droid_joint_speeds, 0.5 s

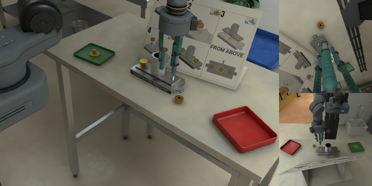R joints -9 36 42 93 -14 54 38, 579 -159 113, 0 0 -100, -98 -20 0, 38. Torso joints 866. Base. Camera -226 -688 722, 61 50 -61, 66 -75 4

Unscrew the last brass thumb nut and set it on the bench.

[-0.47, 0.11, -0.05, -0.22, -0.09, 0.31, 2.18, 0.71, 0.000, 0.000, 0.000, 0.000]
